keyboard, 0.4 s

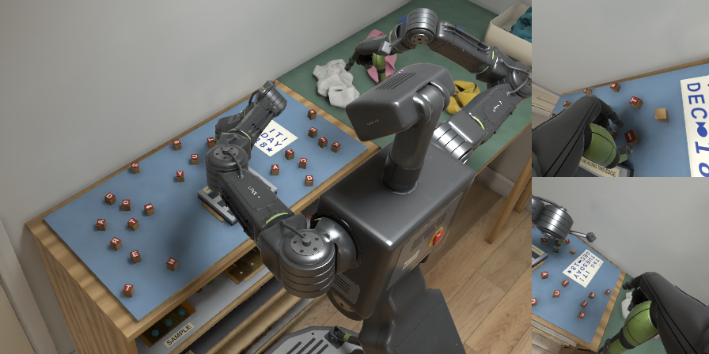R 309 904 1216, 0 100 0, -70 0 71, 72, tips 15 -12 123, 16 105 124, 6 44 75, -10 40 66, -21 39 60. L -33 1141 1182, -1 100 0, 98 1 -18, 16, tips 15 -25 124, 15 -69 126, 6 -43 75, -10 -40 66, -22 -39 60. Base. Camera 1203, 4 73 68, 100 -6 0

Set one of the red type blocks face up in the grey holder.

L> a1 f9 q1 x4 thumb 0 -5 0 index 0 5 0
